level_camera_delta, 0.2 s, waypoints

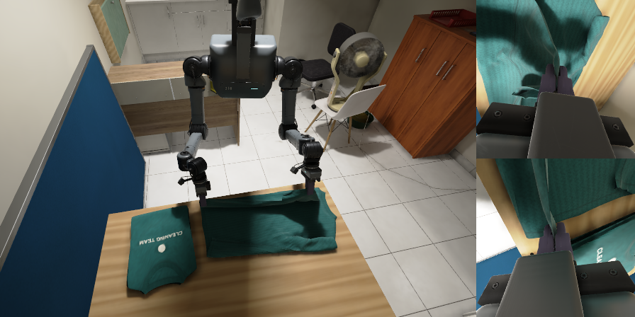R -162 986 586, 7 93 -36, 19 -36 -91, 7. L 339 892 595, 8 91 -41, 17 -42 -89, 7. Base. Camera 1838, 1 75 67, 100 -1 0

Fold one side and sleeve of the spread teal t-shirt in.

R501504495510500502497 L503515486513500503497
